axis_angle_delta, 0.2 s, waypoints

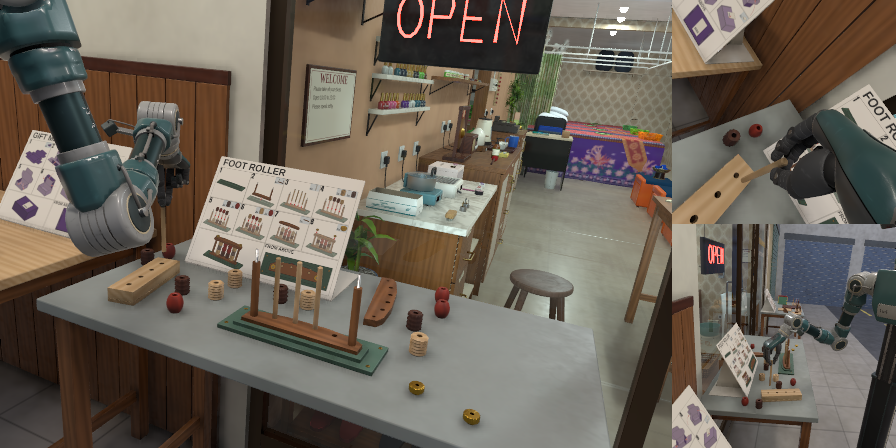R 405 -374 194, 2 -1 -100, 96 -26 2, 2, tips 15 37 125, 24 57 126, 7 51 126, -10 40 66, -21 39 59. Base. Camera -784 -303 504, 88 -38 -28, -37 -93 9

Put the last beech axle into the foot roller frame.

position: -5.0 -1.3 2.0; rotation: 0.50 0.79 0.35 0.3; gripper: 0.0; thumb: 0.0 0.7 -0.2; index: -0.1 -0.4 -0.1; middle: 0.0 -0.3 -0.1; ring: 0.0 0.0 -0.3; little: 0.0 0.0 -0.3
base: 0.0 0.0 0.0
